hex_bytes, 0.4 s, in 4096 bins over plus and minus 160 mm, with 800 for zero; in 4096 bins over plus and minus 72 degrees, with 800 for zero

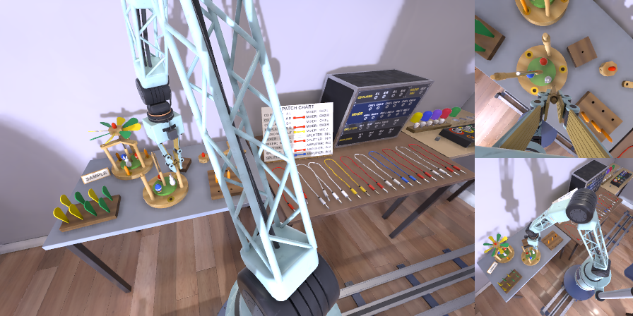R -276 553 612, 0 100 1, 69 0 73, 16. Base. Camera 722, 0 64 77, 100 0 0

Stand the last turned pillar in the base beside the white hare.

7F880581D800800800F32800800800
